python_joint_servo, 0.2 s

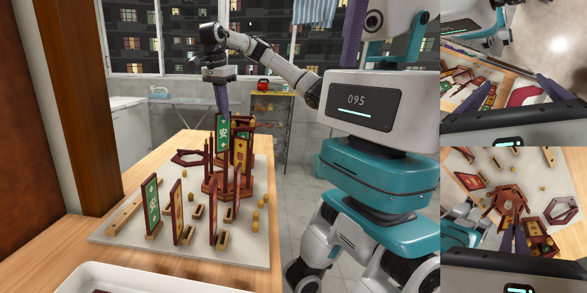R joints 137 47 -121 95 -55 104 24, 401 -289 279, -19 -6 -98, 30 -95 0, 7. L joints 160 36 -116 90 -35 110 -129, 330 200 455, 0 0 -100, 0 100 0, 128. Torso joints 366. Base. Camera 645 440 442, -28 -90 -34, -95 30 1
right.servo_j([2.383, 0.812, -2.114, 1.658, -0.959, 1.811, 0.414])
right.gripper.move(0.007)
left.servo_j([2.798, 0.623, -2.029, 1.567, -0.618, 1.923, -2.254])
left.gripper.move(0.128)
torso.move(0.366)
base.move(0.000, 0.000, 0.000)

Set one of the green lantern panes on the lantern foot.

right.servo_j([2.370, 0.898, -2.185, 1.735, -0.998, 1.740, 0.523])
right.gripper.move(0.000)
left.servo_j([2.798, 0.620, -2.029, 1.563, -0.618, 1.925, -2.255])
